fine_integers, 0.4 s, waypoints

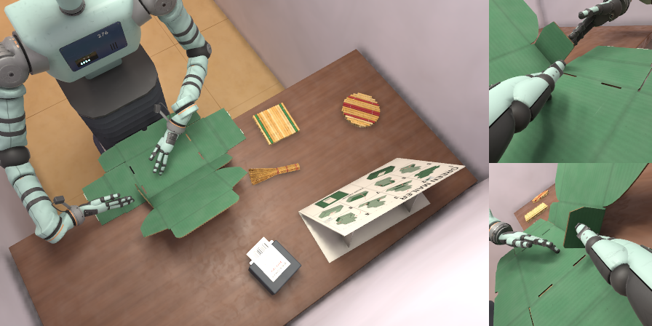R 407 -195 846, -70 64 -32, 71 67 -21, 25, tips 46 87 62, 23 121 81, 4 129 86. L 361 -2 791, -24 -56 -79, -86 51 -9, 17, tips 47 -88 62, 22 -121 82, -7 -114 98. Base. Camera 959 -75 2051, -29 23 -93, 56 83 3
40685,-19487,84594,-8952,-16916,-3496,2477,4630,8731,6238,2258,12084,8137,386,12854,8584,36129,-188,79109,12377,-22552,5332,1695,4670,-8754,6206,2227,-12061,8167,-740,-11358,9804,0,0,0

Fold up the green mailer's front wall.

29995,-19404,82672,-9684,-17302,-4608,2309,4630,8728,6243,2235,11769,8387,376,12930,8502,35700,230,81339,11787,-20731,2671,1547,4660,-8761,6201,2203,-12098,8086,-523,-11126,9985,12,15,1
